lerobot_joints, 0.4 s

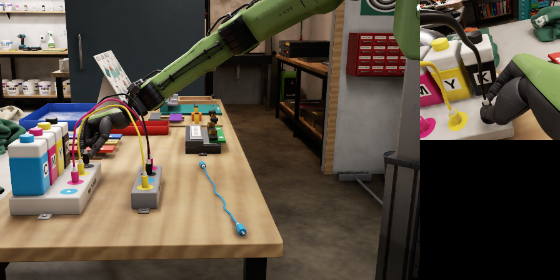R joints -29 68 46 19 138, 325 -735 76, 63 22 -74, 36 -93 2, 3, tips 15 34 124, 16 58 125, 7 45 63, -10 43 56. Torso joints 814. Base. Camera 950 235 388, -72 -65 -24, -67 75 1
{"j1.pos": -28.8, "j2.pos": 67.6, "j3.pos": 46.1, "j4.pos": 19.5, "j5.pos": 138.1, "grip.pos": 3, "thumb_x.pos": 15.4, "thumb_y.pos": 34.0, "thumb_z.pos": 124.0, "index_x.pos": 15.8, "index_y.pos": 58.2, "index_z.pos": 125.3, "middle_x.pos": 6.8, "middle_y.pos": 44.8, "middle_z.pos": 62.6, "ring_x.pos": -9.9, "ring_y.pos": 42.7, "ring_z.pos": 55.7, "t1.pos": 813.8, "forward.pos": 0.0, "left.pos": 0.0, "turn_left.pos": 0.0}

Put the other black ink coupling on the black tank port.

{"j1.pos": -27.7, "j2.pos": 66.5, "j3.pos": 45.4, "j4.pos": 19.2, "j5.pos": 136.5, "grip.pos": 0, "thumb_x.pos": 19.1, "thumb_y.pos": 61.1, "thumb_z.pos": 112.8, "index_x.pos": 21.4, "index_y.pos": 30.5, "index_z.pos": 111.6, "middle_x.pos": 6.8, "middle_y.pos": 44.8, "middle_z.pos": 62.6, "ring_x.pos": -9.9, "ring_y.pos": 42.7, "ring_z.pos": 55.6, "t1.pos": 813.3, "forward.pos": -0.3, "left.pos": 0.0, "turn_left.pos": 0.0}
